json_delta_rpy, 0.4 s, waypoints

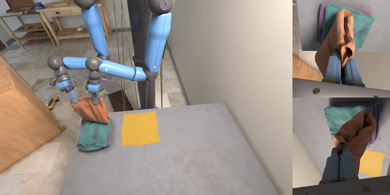R 440 -168 1072, 30 43 -85, -77 -42 -48, 6. L 387 -60 1061, 32 -5 -94, 83 50 26, 10. Base. Camera 712 468 1643, -59 -34 -73, -44 90 -6

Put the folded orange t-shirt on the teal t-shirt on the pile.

{"right": {"position": {"x": 2.8, "y": 4.3, "z": -14.1}, "rotation": {"roll": -0.5, "pitch": 0.0, "yaw": 16.4}}, "left": {"position": {"x": -27.7, "y": -16.0, "z": -14.8}, "rotation": {"roll": 0.0, "pitch": -0.7, "yaw": 16.7}, "grip": 0.06}, "base": {"forward": 0.1, "left": -0.1, "turn_left": 0.0}}
